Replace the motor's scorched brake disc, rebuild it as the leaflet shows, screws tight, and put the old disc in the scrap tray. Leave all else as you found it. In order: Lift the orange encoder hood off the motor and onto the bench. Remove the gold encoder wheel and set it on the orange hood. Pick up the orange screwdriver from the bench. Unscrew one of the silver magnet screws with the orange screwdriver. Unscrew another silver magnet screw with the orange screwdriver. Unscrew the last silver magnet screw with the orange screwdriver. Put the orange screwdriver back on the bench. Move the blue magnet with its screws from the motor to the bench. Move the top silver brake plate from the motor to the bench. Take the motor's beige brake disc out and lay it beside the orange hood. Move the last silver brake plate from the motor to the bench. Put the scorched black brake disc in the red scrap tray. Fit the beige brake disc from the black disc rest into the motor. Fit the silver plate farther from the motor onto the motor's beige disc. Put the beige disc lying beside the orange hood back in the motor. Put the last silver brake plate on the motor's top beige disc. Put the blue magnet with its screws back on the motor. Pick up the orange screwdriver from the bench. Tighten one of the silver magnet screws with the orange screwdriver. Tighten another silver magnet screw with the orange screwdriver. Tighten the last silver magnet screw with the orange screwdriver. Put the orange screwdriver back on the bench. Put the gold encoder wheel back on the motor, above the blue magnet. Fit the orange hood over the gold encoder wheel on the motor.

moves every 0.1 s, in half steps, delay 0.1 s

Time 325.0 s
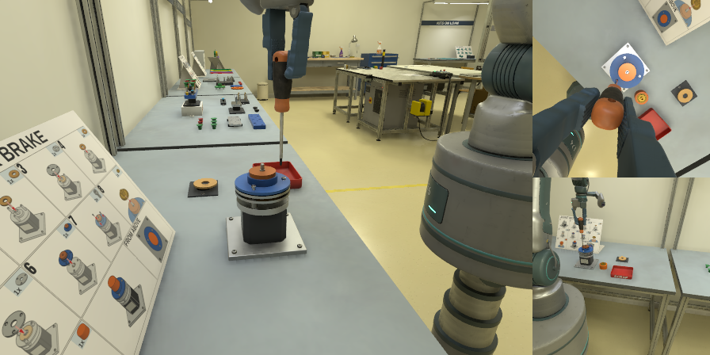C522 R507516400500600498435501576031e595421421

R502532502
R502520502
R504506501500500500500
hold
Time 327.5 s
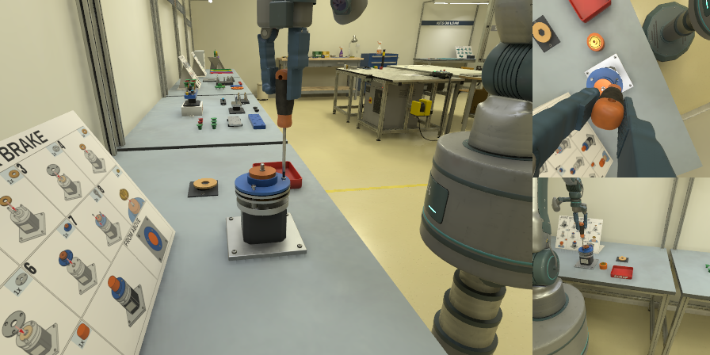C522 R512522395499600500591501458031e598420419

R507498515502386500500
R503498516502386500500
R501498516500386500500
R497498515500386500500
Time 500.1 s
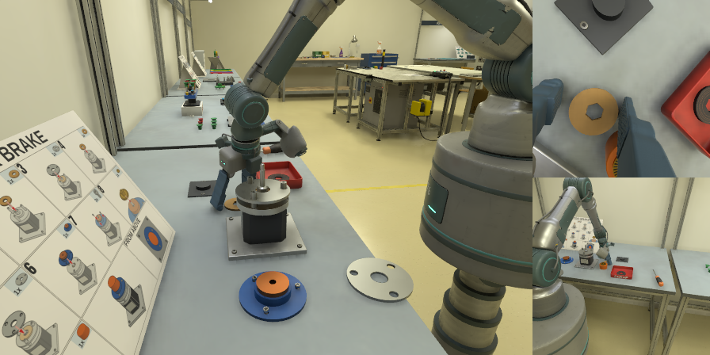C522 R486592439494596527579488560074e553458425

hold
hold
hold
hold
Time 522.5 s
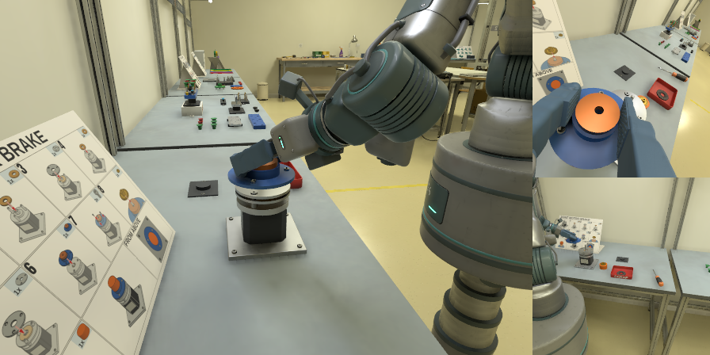C522 R501541384454551573583494556054e584441384

R508506590500508502500
R510522569500506502500
R510522543
R508512519500502500500
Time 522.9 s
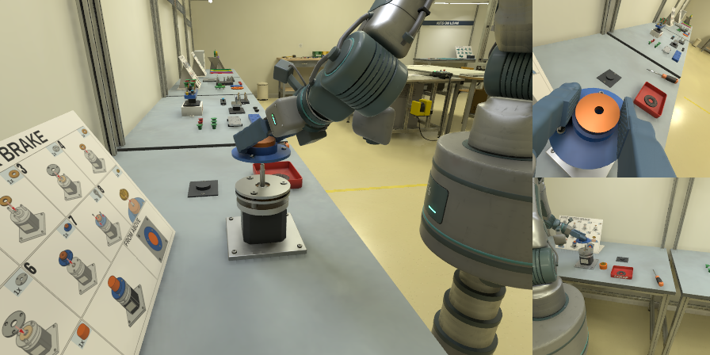C522 R502542402457550575585495552054e582439390

R505502505
hold
hold
hold
R502498502
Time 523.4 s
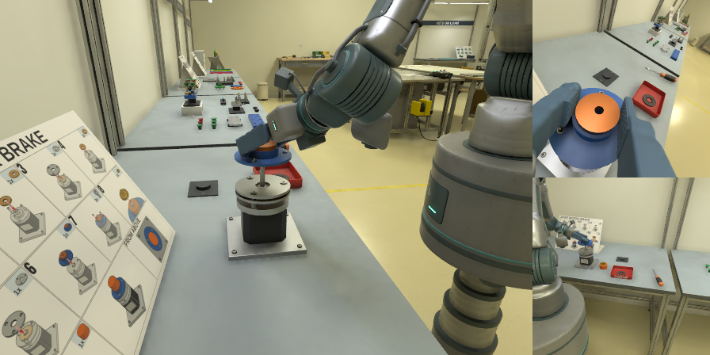C522 R502544403458550576586494551054e581440390

R502502502500502502500
R502506500
R504506499498504500500
R504506499
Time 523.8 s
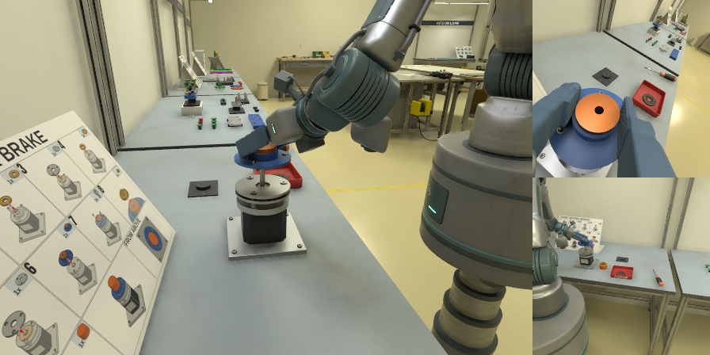C522 R502546403459550576586494550054e580441389

R502504500
R502506500
R502504502
R504502501
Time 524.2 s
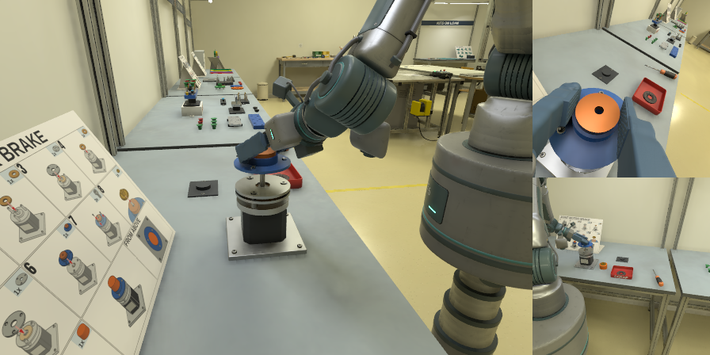C522 R502548403460550577587494549054e579443388

hold
hold
hold
R502504502
R502516502
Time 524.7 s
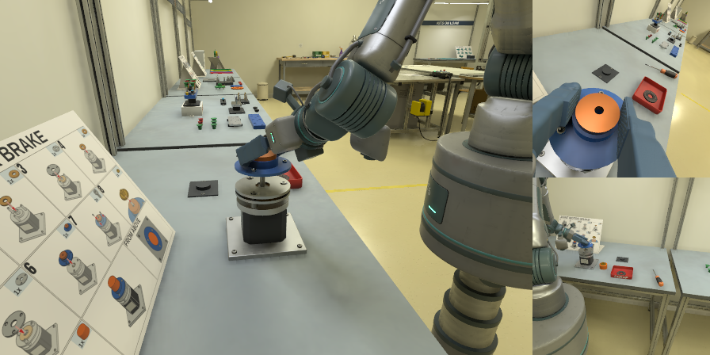C522 R502549403460550576587494549054e578443388

R502528502
R502534500
R502528502
R504514501
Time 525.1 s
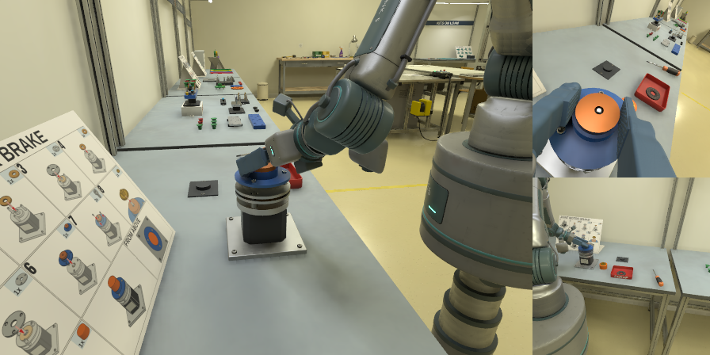C522 R502556403460550577587494549054e575448386

R504504501
hold
hold
R502498502500500500521
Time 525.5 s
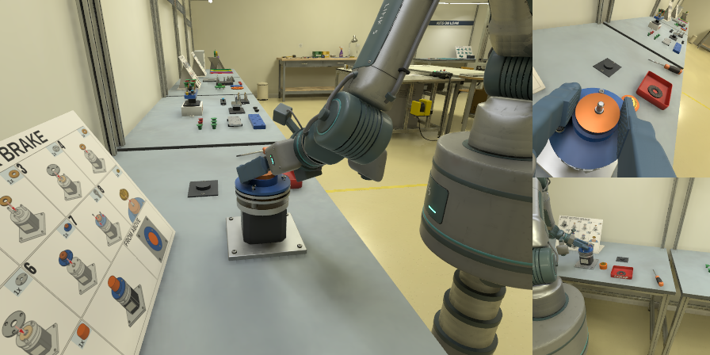C522 R502558403460550577587495549054e575448385

hold
hold
hold
hold
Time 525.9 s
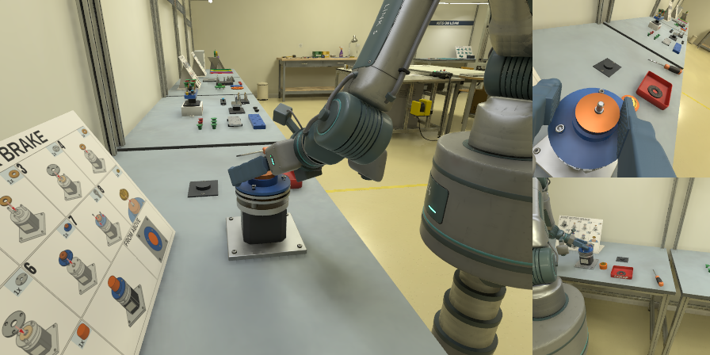C522 R502558403460550577587494549075e575448385

hold
R504488501
R507470505
R507452515498504498500
R504444532493510497500
R501462559489520496500
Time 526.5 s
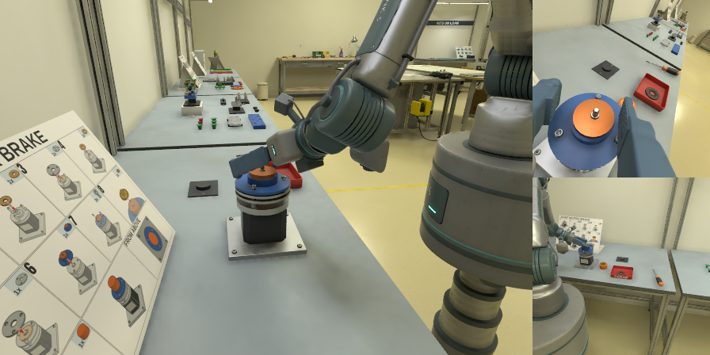C522 R503551405462551577588494548075e578442390

R499498588481532496500
R498524606475540495500
R502532612473542497500
R505532609471542500500
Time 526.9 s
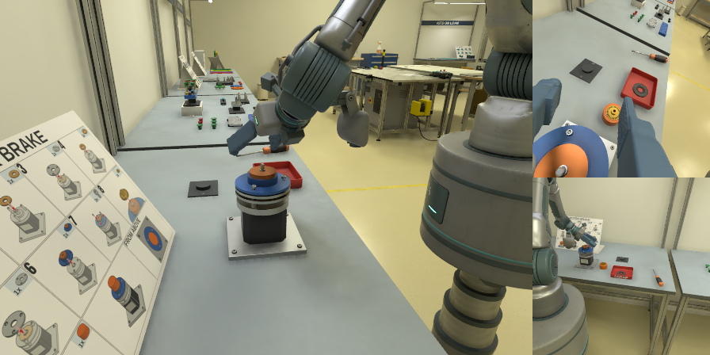C522 R502552424483564575597497525075e573440404

R507532607472542501500
R507532607473542505500
R507532607471544508500
R507530607472544512500
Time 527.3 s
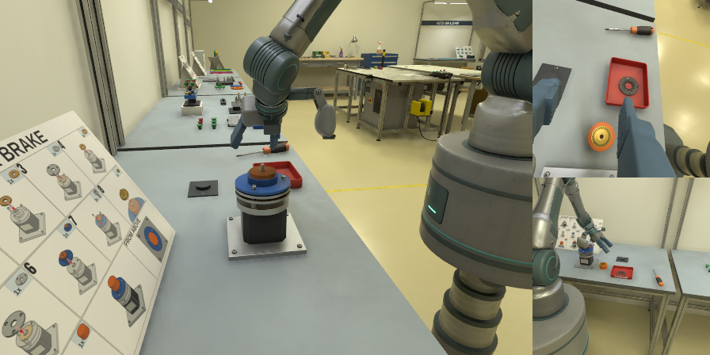C522 R503559448504579561600501493075e567441421

R507528607474544513500
R509526606474544515500
R509526608477542517500
R509522608480540520500
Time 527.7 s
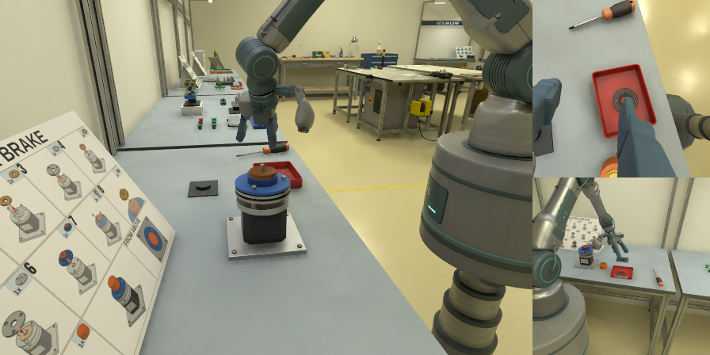C522 R504566471513590541591505459075e566443440

R509520608482540522500
R511518608484540522500
R515518607486540521500
R517516607490538522500
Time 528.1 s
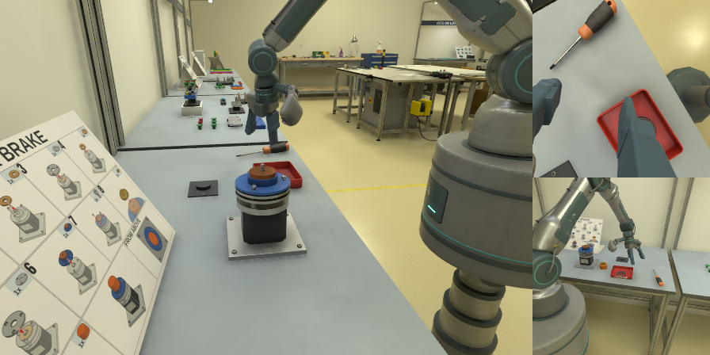C522 R506571495509597524573510432075e568446458

R519512608492536524500
R522512602494534522500
R524510593496532519500
R521506575497526515500
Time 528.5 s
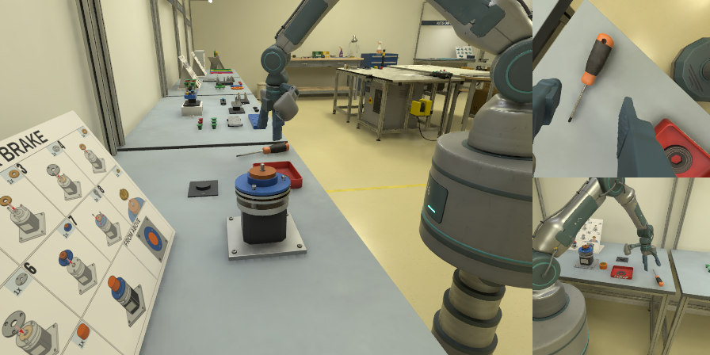C522 R510575519499599517550515414075e573448472

R517502554498518513500
R510500531502510508500
R506498511
hold
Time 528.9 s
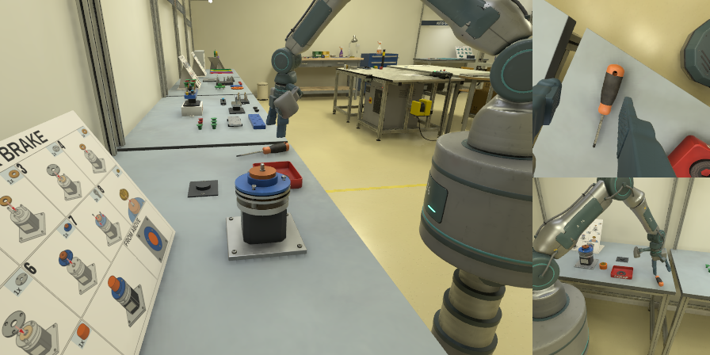C522 R513576530493599516538517409075e575449477

hold
hold
hold
R501496494
hold
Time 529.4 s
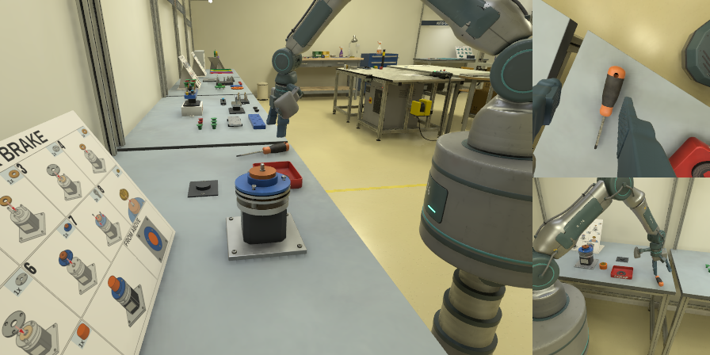C522 R513576530493598516538518409075e575449477

hold
R502498498
hold
R502500500500500500479
R502514502
R505530505
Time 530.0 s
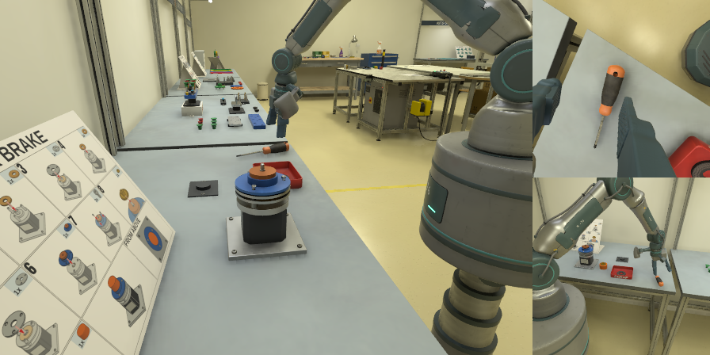C522 R512576530493598516538518409075e575450477

R506544509
R504548511
R502542510
R499530506
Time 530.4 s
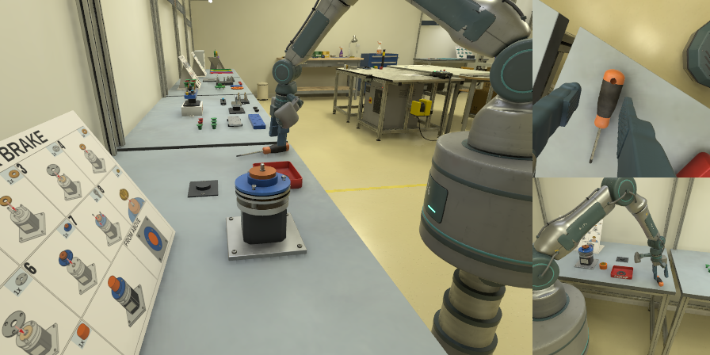C522 R513587532494599516538517409054e572456481

R499524504
R501522504
R500510502
hold
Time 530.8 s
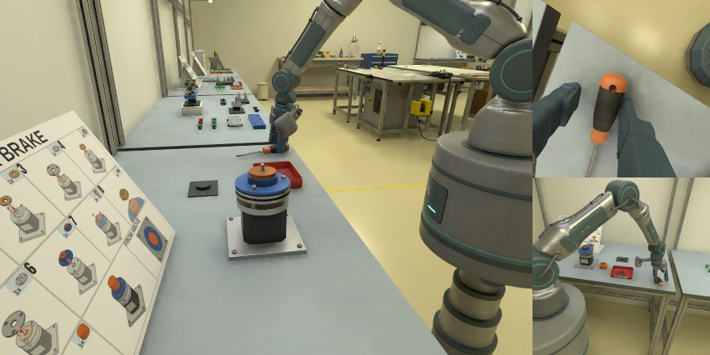C522 R513592533494598516538517409054e570460483

R502498498
hold
R502498498500500500460
R502498498500500500460
R502498498500500500460
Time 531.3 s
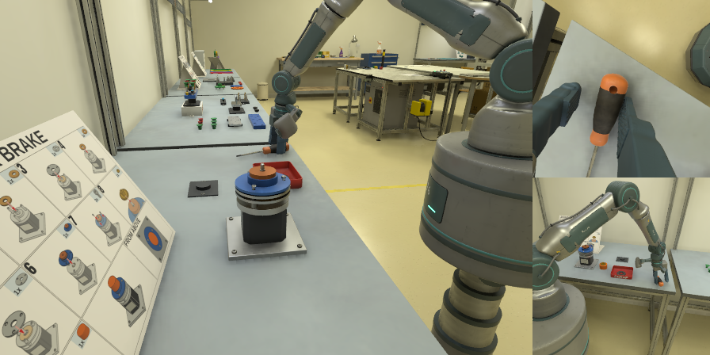C522 R513592533494598516538517409047e570460483

R502498498500500500460
R502498498500500500490
R502498498500500500490
R502494498500500500490
R502478498
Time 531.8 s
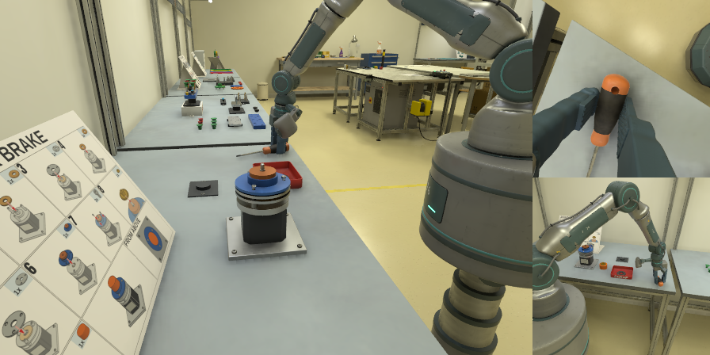C522 R513592533494599516538517409031e570460483

R501454496
R502430491500498500500
R502418481501494496500
R502424449505482483500
